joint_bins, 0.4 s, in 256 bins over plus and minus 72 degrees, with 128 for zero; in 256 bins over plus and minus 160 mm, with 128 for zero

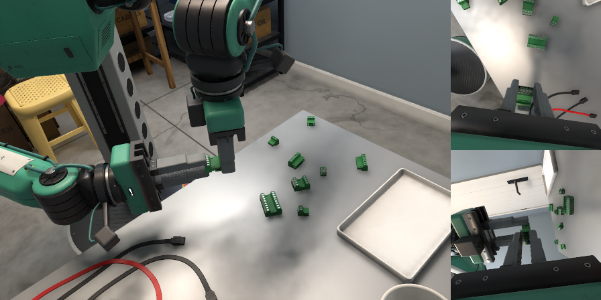R joints 63 -18 -73 49 -36 37 1, 549 426 115, -19 98 0, -1 0 -100, 14. L joints -36 119 24 102 113 -71 -58, 540 467 119, 0 -4 -100, 99 16 -1, 25. Torso joints 575. Camera 939 515 473, -76 -9 -64, -2 99 -12

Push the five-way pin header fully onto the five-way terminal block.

128 128 128 129 128 128 128 67 128 128 128 128 128 128 128 1 128
